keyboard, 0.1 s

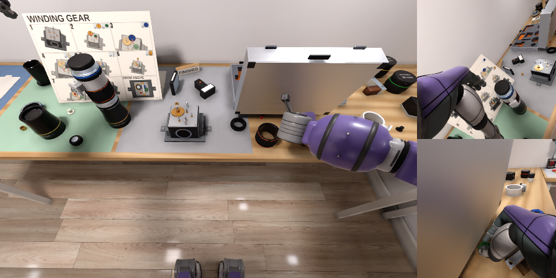R 307 505 414, -8 79 61, 99 0 13, 1, tips 15 35 124, 16 58 125, 7 44 70, -10 40 62. L -422 150 344, 0 100 0, -50 0 -86, 96, tips 15 12 123, 21 -106 124, 4 -106 125, -13 -107 122. Base. Head 0 57. Camera 523, 0 84 54, 100 0 0

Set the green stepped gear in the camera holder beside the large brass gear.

R> r1 s1 x1 middle 0 0 -2 ring 0 0 -2
